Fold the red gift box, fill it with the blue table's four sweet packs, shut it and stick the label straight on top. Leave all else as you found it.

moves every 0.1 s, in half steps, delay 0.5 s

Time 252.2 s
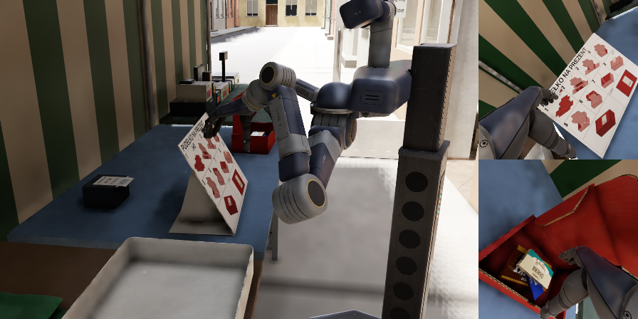C518 R530613753509593536403500524096t515489623i521604625m504605625r488605622l472604603e613591692 L497576538483598511581521445096t515509624i521398625m504397626r488396622l472397603e537589466

R541500421l500501500e541526485
R535500432e534520487
R527500446e523516489
R521500459e516512491 Ll500501500
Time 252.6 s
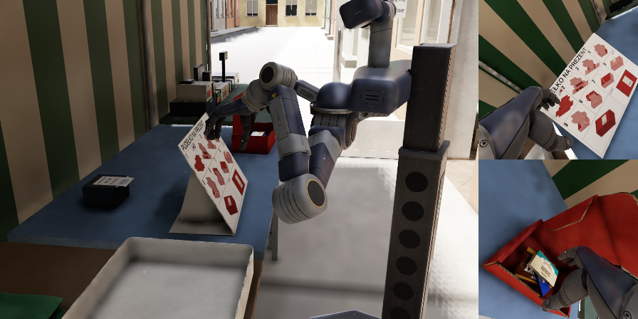C518 R535613742509593537403500524090t515496625i521601625m504602626r488602622l472600604e621598690 L497576538483598511581521445074t515497624i521408626m504409626r488407622l473406608e537589466

R516498467
R509498480 Ll500499500
hold
hold
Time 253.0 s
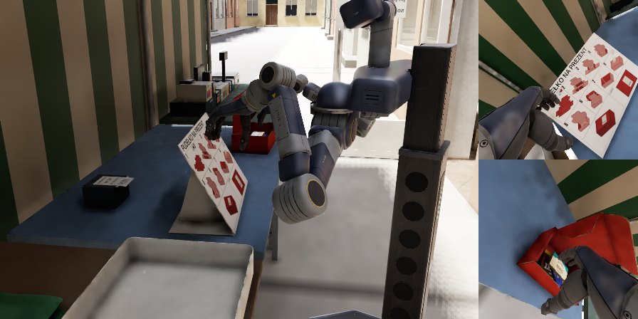C518 R542613726509593537403500524093t515493624i521601625m504601625r488602622l472601604e629603687 L497576538483598511581521445071t515496624i521410626m504410626r488409622l473408608e537589466

hold
hold
hold
B500497501
